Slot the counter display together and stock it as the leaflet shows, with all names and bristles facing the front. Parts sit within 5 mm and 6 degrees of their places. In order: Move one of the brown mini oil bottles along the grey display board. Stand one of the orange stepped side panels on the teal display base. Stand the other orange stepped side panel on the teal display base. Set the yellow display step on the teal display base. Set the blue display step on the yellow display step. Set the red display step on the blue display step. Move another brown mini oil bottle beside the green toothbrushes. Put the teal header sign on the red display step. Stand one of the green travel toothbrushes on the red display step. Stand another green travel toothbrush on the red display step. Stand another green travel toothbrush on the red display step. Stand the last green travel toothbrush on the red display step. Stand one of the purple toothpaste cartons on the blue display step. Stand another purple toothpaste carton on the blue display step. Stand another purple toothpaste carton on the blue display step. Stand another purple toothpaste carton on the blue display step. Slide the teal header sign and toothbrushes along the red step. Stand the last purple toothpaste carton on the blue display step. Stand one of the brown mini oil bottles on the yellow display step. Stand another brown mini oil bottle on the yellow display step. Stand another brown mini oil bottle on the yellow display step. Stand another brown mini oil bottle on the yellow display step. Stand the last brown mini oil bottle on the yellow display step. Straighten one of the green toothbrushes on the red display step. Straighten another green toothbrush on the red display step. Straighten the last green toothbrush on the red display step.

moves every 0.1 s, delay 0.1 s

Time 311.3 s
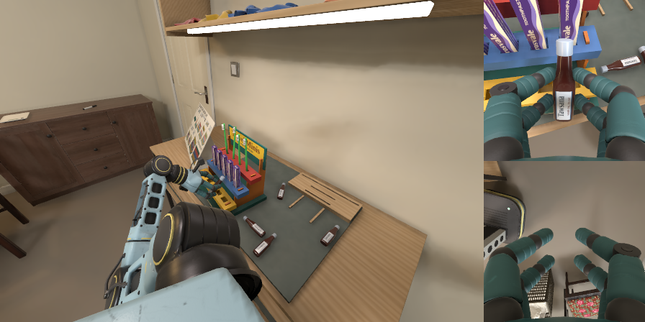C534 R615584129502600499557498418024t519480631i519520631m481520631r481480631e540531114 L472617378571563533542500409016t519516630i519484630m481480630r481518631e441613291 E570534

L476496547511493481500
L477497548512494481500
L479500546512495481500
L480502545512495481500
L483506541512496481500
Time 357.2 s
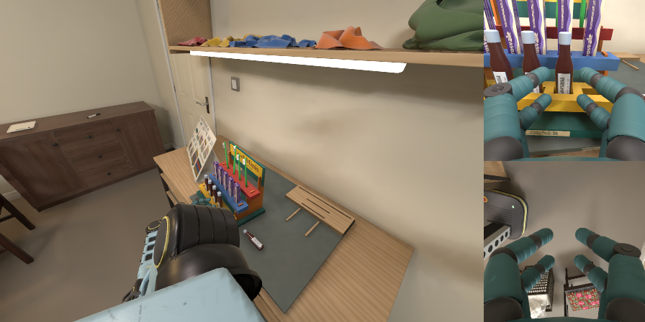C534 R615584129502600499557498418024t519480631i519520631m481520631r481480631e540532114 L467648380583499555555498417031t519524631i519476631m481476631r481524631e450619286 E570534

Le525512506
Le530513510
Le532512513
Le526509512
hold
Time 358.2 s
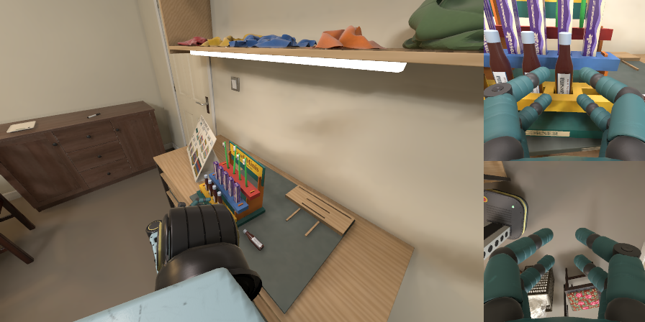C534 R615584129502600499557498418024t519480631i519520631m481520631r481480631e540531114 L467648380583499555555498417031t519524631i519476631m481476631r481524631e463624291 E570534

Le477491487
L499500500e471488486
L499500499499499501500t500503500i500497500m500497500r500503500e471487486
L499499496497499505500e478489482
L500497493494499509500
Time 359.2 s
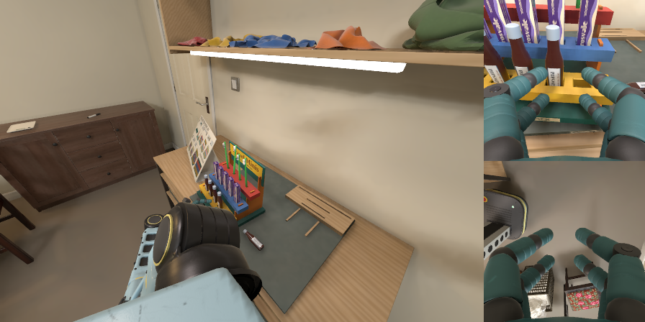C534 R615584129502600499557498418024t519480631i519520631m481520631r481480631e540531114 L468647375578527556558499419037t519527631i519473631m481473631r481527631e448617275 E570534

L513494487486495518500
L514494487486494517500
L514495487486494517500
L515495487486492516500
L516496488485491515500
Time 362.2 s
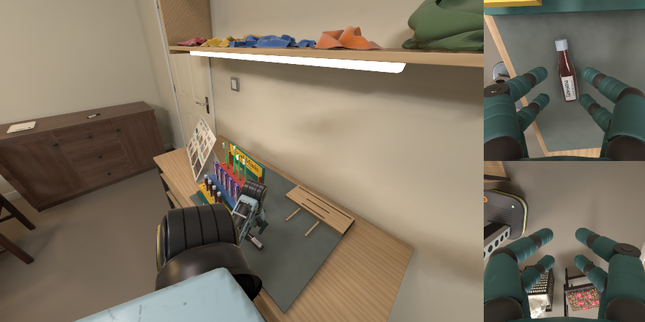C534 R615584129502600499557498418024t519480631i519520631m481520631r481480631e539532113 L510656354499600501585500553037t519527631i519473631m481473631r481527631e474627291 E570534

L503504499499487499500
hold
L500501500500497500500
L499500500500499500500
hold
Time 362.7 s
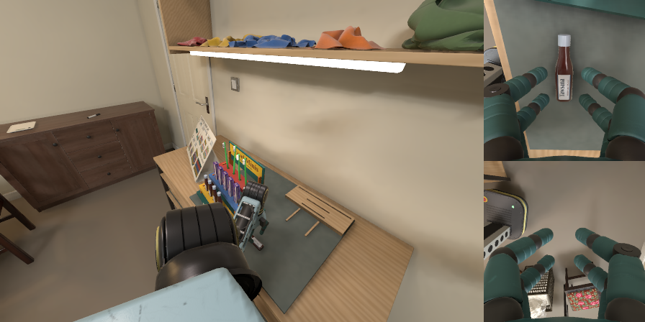C534 R615584129502600499557498418024t519480631i519520631m481520631r481480631e539532114 L511658353500600500576500565037t519527631i519473631m481473631r481527631e478627289 E570534

hold
hold
hold
L498500501
hold
L498499500
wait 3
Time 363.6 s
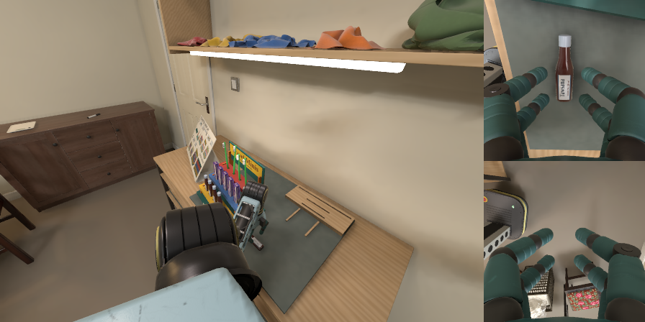C534 R615584129502600499557498418024t519480631i519520631m481520631r481480631e539532114 L511657353500600500576500565037t519527631i519473631m481473631r481527631e478627289 E570534

L499509500
L499518500
L499522500
L499521500501500499500
L500517500e495500495
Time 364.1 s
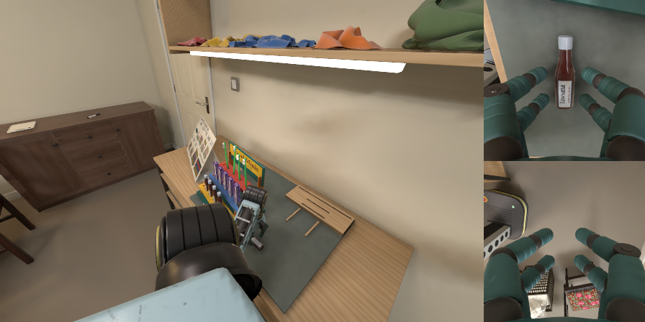C534 R615584129502600499557498418024t519480631i519520631m481520631r481480631e539532114 L511663353500600500576501565037t519527631i519473631m481473631r481527631e478627288 E570534

L499515500
L499509500
L499505500
hold
hold
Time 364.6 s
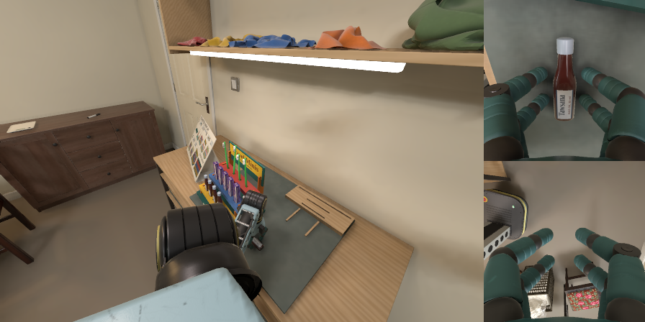C534 R615584129502600499557498418024t519480631i519520631m481520631r481480631e539532114 L511668353500600500576499565037t519527631i519473631m481473631r481527631e477627286 E570534

hold
Lt500491500i500510500m500505500r500490500
hold
Lt500496500i500505500r500496500
Lt500497500i500504500m500505500r500496500
Li500501500m500505500r500501500
Li500501500m500505500
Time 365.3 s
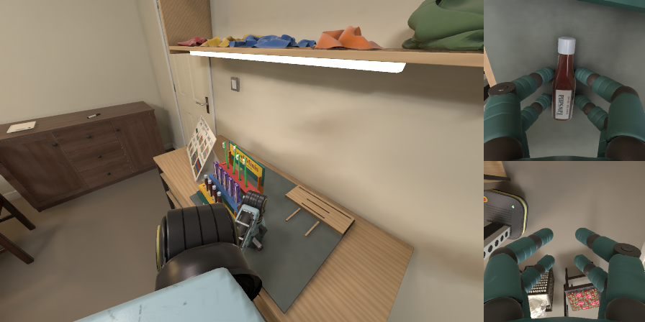C534 R615584129502600499557498418024t519480631i519520631m481520631r481480631e539531114 L511668353500600500576499565023t519520631i519481631m481477631r481520631e477627286 E570534

Lt500493497i500514495m500514495r500486495
Lt500484494i500526488m500526489r500472488
L499495501t500486494i500524489m500523490r500474489
L498485500t500488495i500520491m500521491r500476490
L496476500500504500500t500489496m500520492r500478491
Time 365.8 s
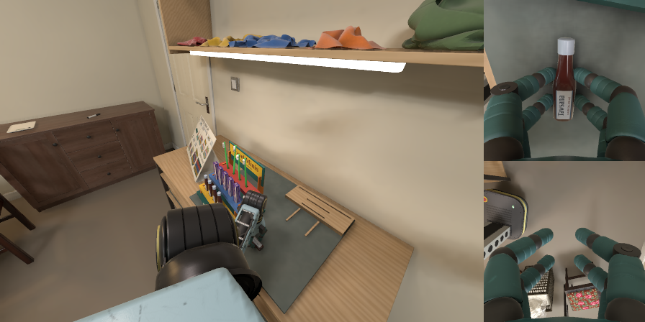C534 R615584129502600499557498418024t519480631i519520631m481520631r481480631e539531113 L511667353500600500576499565016t519516630i519484630m481480631r481518631e477627286 E570534

L491473499500510501500t500490496i500519492r500479491
L484474498500516501500t500488495i500521490m500522490r500476489
L476475497501521501500t500487495i500523489m500524489r500474488e473496505
L471477496502523501500t500485493i500526487m500527487r500472486e463493504
L468478496502523501500t500485494e458490503
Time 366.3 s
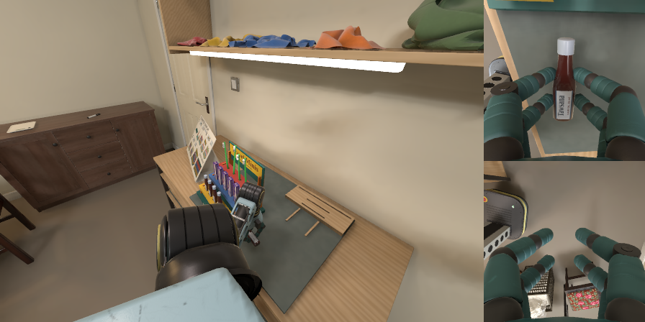C534 R615584129502600499557498418024t519480631i519520631m481520631r481480631e539531114 L507657353500600502585499552016t519516630i519484630m481480631r481518631e472627288 E570534

L468480497503523502500e461488501
L469482500504523502500r500471486e465488498
L471485503505523501500e464485498
L473486506505523501500e457480502
L476488509506523501500e453473505
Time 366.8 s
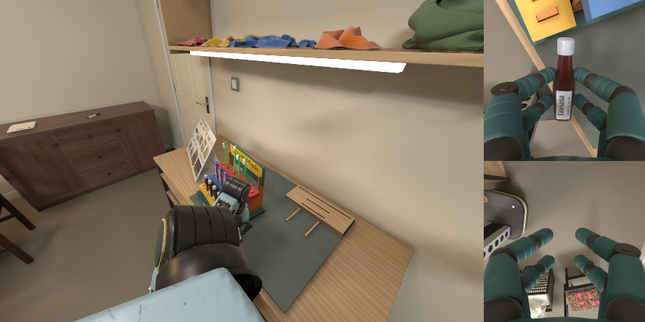C534 R615584129502600499557498418024t519480631i519520631m481520631r481480631e540532114 L494648352499600508598499519016t519516629i519484630m481480631r481518631e456622288 E570534

L479490511507523500500e458473503
L482492513508522499500
L485493515509521499500
L488494517510521498500
L491495519511521498500
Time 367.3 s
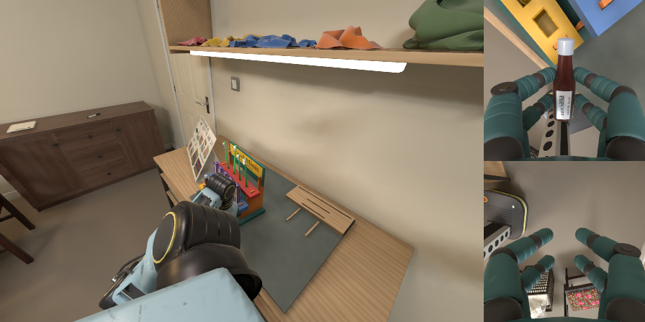C534 R615584129502600499557498418024t519480631i519520631m481520631r481480631e540532114 L485644357503598518599499485016t519516629i519484630m481480631r481518631e440612289 E570534

L493496519512520497500e494495489
L494496519512519496500e497497487
L496497519513519494500e497497485
L497497518514518493500
L498498517515517492500
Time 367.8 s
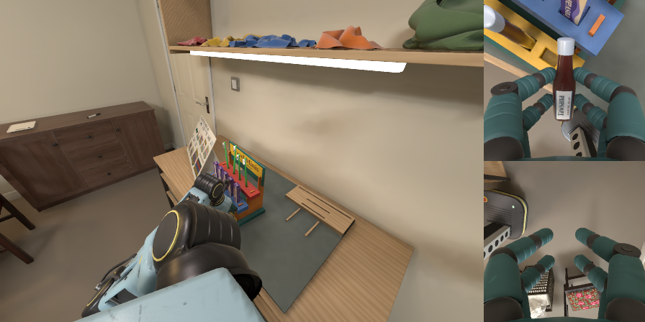C534 R615584129502600499557498418024t519480631i519520631m481520631r481480631e540531114 L483642366516594531590499456016t519516629i519484630m481480631r481518631e437609285 E570534

L498498515515516491500
L499498514515515489500
L498498512515514488500
L499498510515513487500
L498499507515512486500
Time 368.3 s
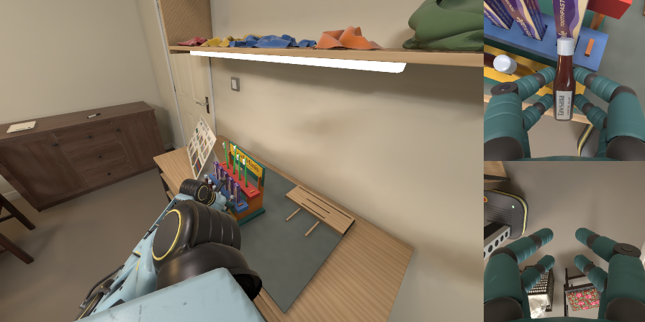C534 R615584129502600499557498418024t519480631i519520631m481520631r481480631e540532114 L483640372538581544576499435016t519516629i519484630m481480631r481518631e436608278 E570534

L498499506515511485500
L497499505516510484500
L496500504515509484500t499488496i500522490m500523490r500475488
L496501502515507483500t499490496i500519491m500521491r500478490
L496501501514507483500t499491497i500518492m500519492r500479491
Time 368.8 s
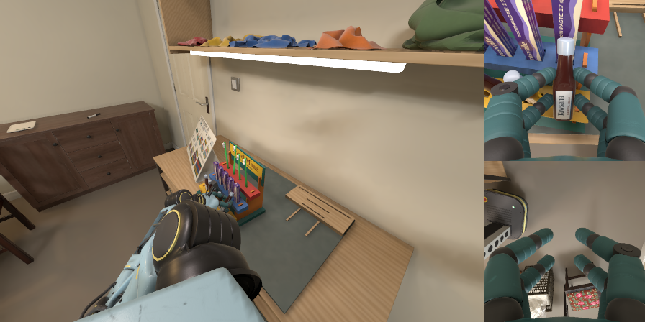C534 R615584129502600499557498418024t519480631i519520631m481520631r481480631e540532114 L483639375562559551564499423016t519516630i519484630m481480631r481518631e439609272 E570534

L496502501514506482500i500519492m500520492r500478491e516512497
L496502501514505482500t500491497i500518493m500519492r500479491
L496503501514504481500
L496504501514504481500
L497505501513503482500
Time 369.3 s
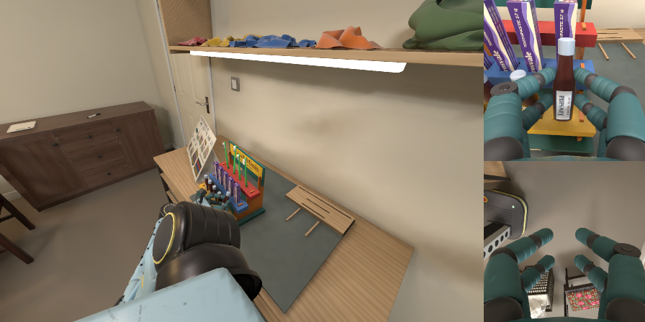C534 R615584129502600499557498418024t519480631i519520631m481520631r481480631e540531114 L482639375579529554557499418017t518517630i519484630m481480631r481518631e447615271 E570534

L497505501511502484500
L498504501509501487500
L499502501506501491500
L499501501
hold
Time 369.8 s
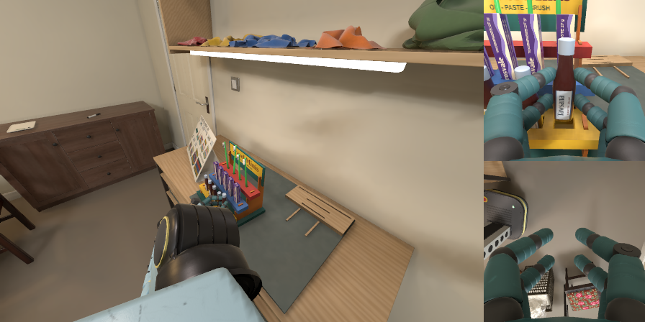C534 R615584129502600499557498418024t519480631i519520631m481520631r481480631e540531114 L481640376584501554554500416017t519517630i519484630m481480631r481518631e454620275 E570534

hold
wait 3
L501501500
hold
hold
hold
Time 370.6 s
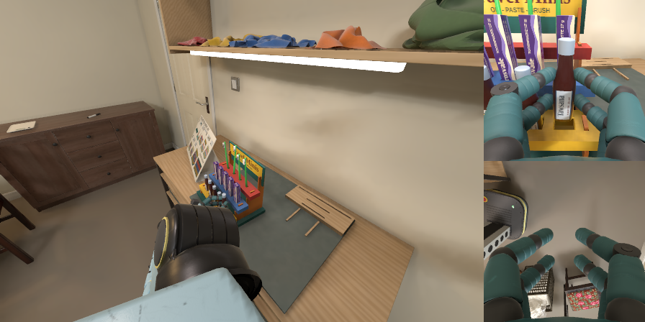C534 R615584129502600499557498418024t519480631i519520631m481520631r481480631e540531114 L481640376585500553553500415017t519517630i519484630m481480631r481518631e454620276 E570534

L500504500498499499500
L499508500497498499500
L499510500
L499509500
L500509500
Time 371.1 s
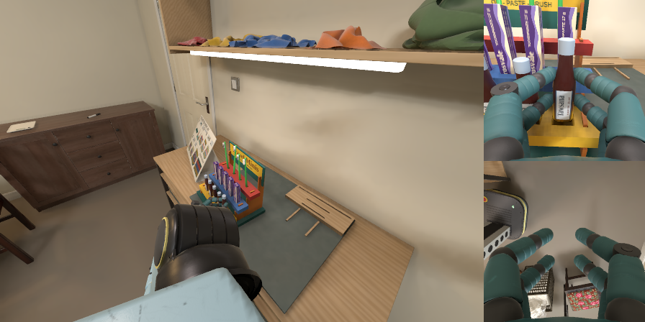C534 R615584129502600499557498418024t519480631i519520631m481520631r481480631e540531114 L481643376584500555555497416017t519517630i519484630m481480631r481518631e455621275 E570534

L500511501
L500513501
L499513501
L500510500
hold
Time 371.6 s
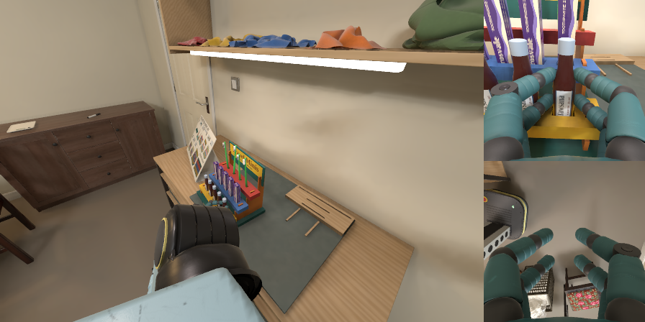C534 R615584129502600499557498418024t519480631i519520631m481520631r481480631e540531114 L481647376584500555555497416017t519517630i519484630m481480631r481518631e456621277 E570534

hold
Lt500489496i500520491m500522491r500477489
Lt500487495i500523489m500524489r500474487
Lt500490496i500519492m500520492r500479491
Lt500497499i500507498m500507498r500493498
Lt500501500i500499500m500499500r500501500
Lt500504500i500497500m500497500r500503500
Lt500504500i500496500m500496500r500504500
hold
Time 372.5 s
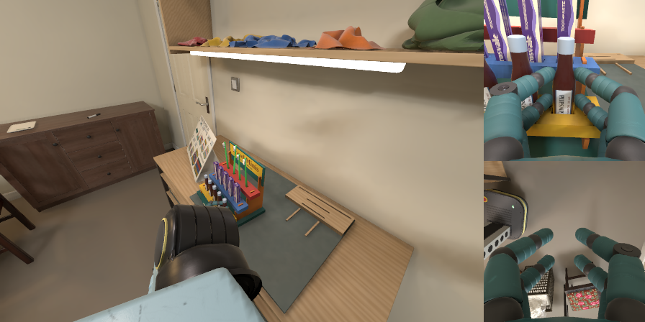C534 R615584129502600499557498418024t519480631i519520631m481520631r481480631e540532114 L481648376584500555555497416021t519518630i519481631m481478631r481520631e456622277 E570534

hold
hold
L497500499
L488500493
L478498486m500501500
L472486482
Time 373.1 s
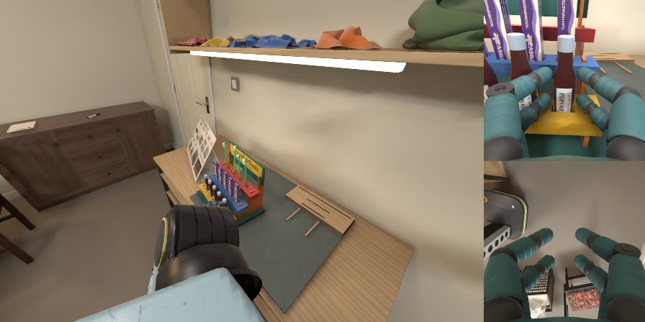C534 R615584129502600499557498418024t519480631i519520631m481520631r481480631e540531114 L480648375584500555555497416026t519521630i519479631m481475631r481523631e456621277 E570534

L473471483i500498500
L485454491501500500500t500502501
L499444501i500498500r500501500
L513440512502501500500
L523442520t500501500i500499500
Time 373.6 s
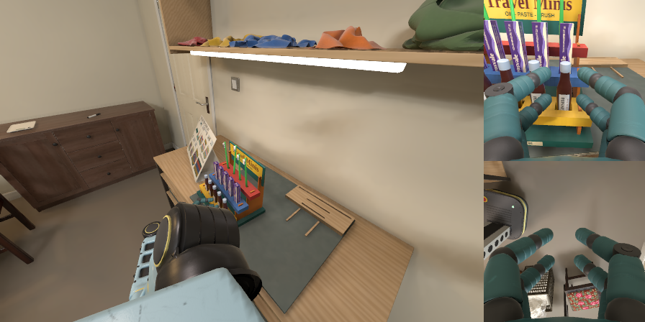C534 R615584129502600499557498418024t519480631i519520631m481520631r481480631e540531114 L472632370583501555555498417030t519523631i519477631m481476631r481523631e451617269 E570534

L531447527e490497512
L536452531
L538461534
L539471533m500499500
L533483528501500500500
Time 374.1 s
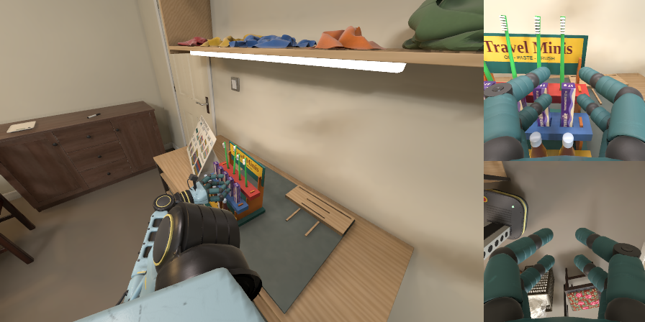C534 R615584129502600499557498418024t519480631i519520631m481520631r481480631e540532114 L486612382584501554554499416031t519523631i519476631m481476631r481524631e447617278 E570534

L526493521501500500500
L515498512
L507500506
hold
hold
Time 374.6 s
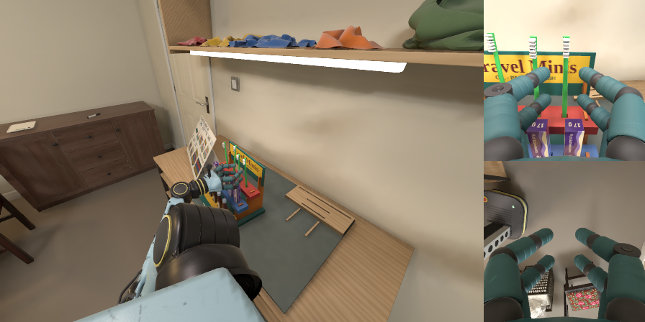C534 R615584129502600499557498418024t519480631i519520631m481520631r481480631e540531113 L495609388584500554554500416031t519524631i519476631m481476631r481524631e448618283 E570534

hold
L506500504502500497500t500496500i500505500m500504500r500496500
L512501508503500495500
L516501510503500495500t500496500m500504500r500496500
L516500510t499500500i500501500m500501500r500499500
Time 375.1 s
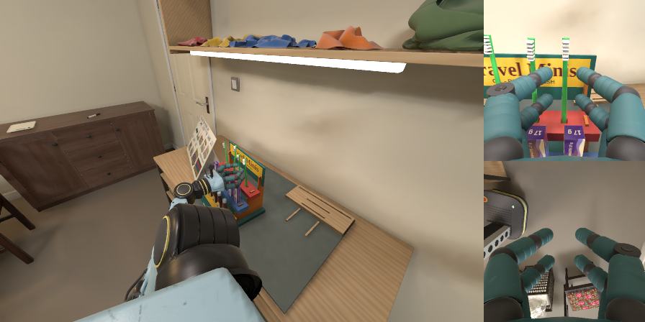C534 R615584129502600499557498418024t519480631i519520631m481520631r481480631e540532114 L498609390584496554554499416024t519520631i519480631m481479631r481521631e450619284 E570534

L515499510t500494498i500510497m500509497r500490497
L513499509t500499500i500501500m500502500r500498500
L508499506t500495499i500509498m500508498r500492498
Lt500503501i500497501m500497501r500503501
Lt500502501i500496501m500498501r500503501
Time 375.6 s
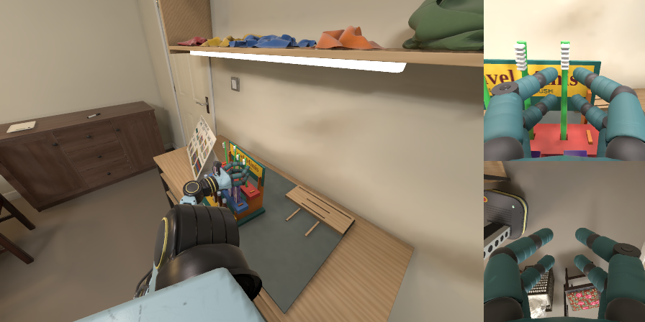C534 R615584129502600499557498418024t519480631i519520631m481520631r481480631e540532113 L503609393584494554554499416014t519516630i519486630m481484630r481515630e453620288 E570534

hold
Li500497501
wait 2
Lt500495500i500505500m500504500r500496500
hold
Lt500495500i500505500
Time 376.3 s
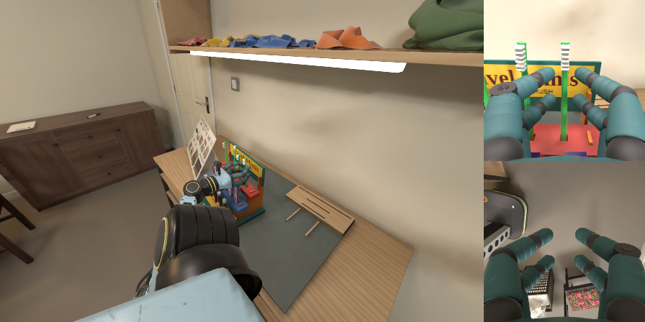C534 R615584129502600499557498418024t519480631i519520631m481520631r481480631e540532113 L503609393584494554554499416020t519518631i519482631m481482631r481518631e453620288 E570534

Lt500495500i500505500m500504500r500496500
Lt500495500i500505500m500504500r500496500
Lt500495500i500505500r500496500
Lt500499500i500501500m500504500r500496500
Lm500502500r500496500
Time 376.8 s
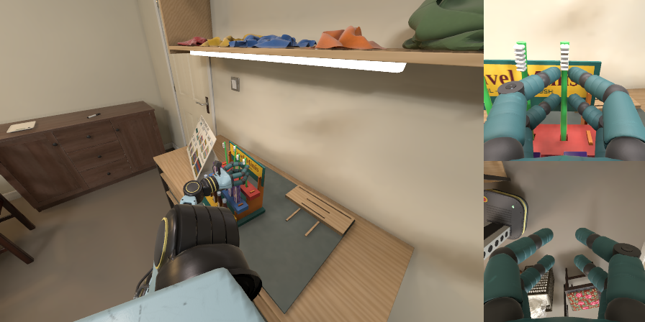C534 R615584129502600499557498418024t519480631i519520631m481520631r481480631e540532113 L503609393584494554554499416006t519511631i519488632m481488631r481512631e453620288 E570534

Lt500498499i500503499m500501500r500499500
Lt500493497i500511496m500507497r500493497
Lt500488495i500518492m500514493r500486493
Lt500486493i500521489m500519490r500482490
Lt500487494m500518491
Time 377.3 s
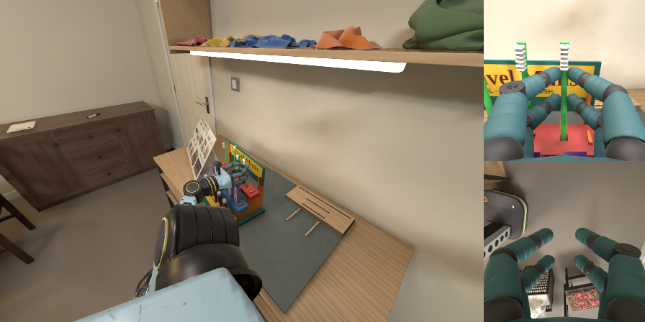C534 R615584129502600499557498418024t519480631i519520631m481520631r481480631e540532114 L503609393584494554554499416004t519510631i519490631m481489630r481510630e453620288 E570534

Li500520490r500483492
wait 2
L500500500
L501500501499500502500
L503500502498500503500
L504500502498500504500
L503500502498499504500
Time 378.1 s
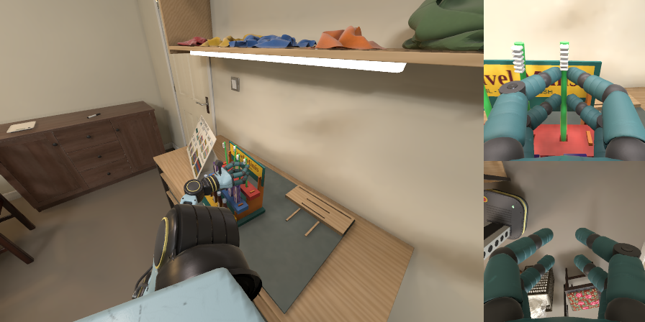C534 R615584129502600499557498418024t519480631i519520631m481520631r481480631e540532114 L504609394584497554554500416003t519509630i519490631m481490630r481509630e452620289 E570534

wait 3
Lt500491496i500515493m500513494r500487494
Lt500497499i500505498m500505498r500496498
Lt500501500i500499500m500499500r500501500
Lt500503500i500497500m500497500r500503500
Lt500505500i500495500m500495500r500505500
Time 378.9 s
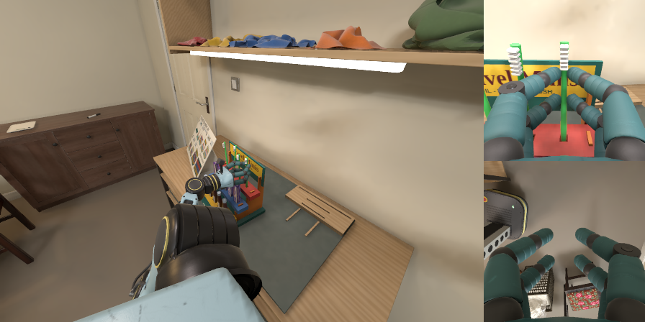C534 R615584129502600499557498418024t519480631i519520631m481520631r481480631e540532114 L505609394584500555555500416006t519511631i519488632m481488631r481511631e450619289 E570534

Lt500508500i500492499m500492500r500508500
Li500494499m500495500r500506500
Lt500504500
Lt500501500i500499500
hold
L498500499
L491500494
